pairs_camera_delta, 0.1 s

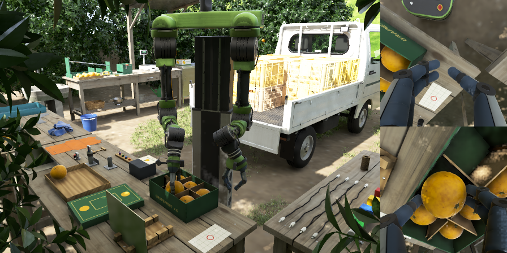R -71 274 1328, 1 94 33, 11 -33 94, 71, tips 0 -44 145, 12 45 147, -12 44 147. L 191 267 1290, -9 94 33, 93 20 -31, 14, tips 0 16 145, 12 -15 147, -12 -15 147. Base. Camera 1590, -1 -95 -30

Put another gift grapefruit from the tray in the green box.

R: position x=+0 y=+9 z=+3 rotation rx=-0.2 ry=+0.0 rz=+0.0 grip=-15 thumb thumb_x=+0 thumb_y=+14 thumb_z=-2 index index_x=+0 index_y=-12 index_z=-1 middle middle_x=+0 middle_y=-14 middle_z=-1 | L: position x=+0 y=+0 z=+0 rotation rx=+0.0 ry=+0.0 rz=-0.1 grip=-1 thumb thumb_x=+0 thumb_y=+0 thumb_z=+0 index index_x=+0 index_y=+0 index_z=+0 middle middle_x=+0 middle_y=+0 middle_z=+0 | base forward=+0 left=+0 turn_left=+0.0
